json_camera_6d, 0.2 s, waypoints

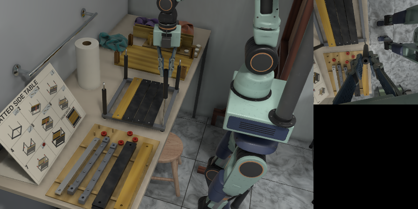R 36 -127 1335, -1 78 62, 100 7 -7, 17. Camera 1049, 7 -77 -63
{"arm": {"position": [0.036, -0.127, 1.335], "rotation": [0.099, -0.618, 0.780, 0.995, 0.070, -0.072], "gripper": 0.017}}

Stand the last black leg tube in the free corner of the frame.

{"arm": {"position": [0.037, -0.118, 1.343], "rotation": [0.099, -0.619, 0.779, 0.994, 0.091, -0.054], "gripper": 0.012}}
